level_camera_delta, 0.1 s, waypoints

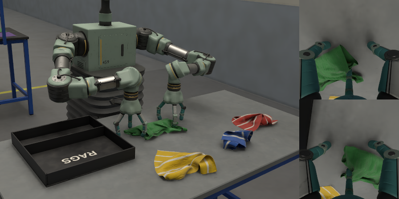R -57 641 1364, 1 100 1, 83 -1 56, 101, tips 0 -57 146, 52 30 147, -51 30 146. L 128 640 1498, 0 100 0, 80 0 59, 99, tips 0 58 147, 50 -29 146, -50 -29 147. Base. Camera 655, 1 34 94, 100 -4 0

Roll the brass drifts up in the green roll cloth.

R509501503499496500499t500500500i498500500m501500500 L491501494501500500499t500500500i500500500m500498500 B500500500
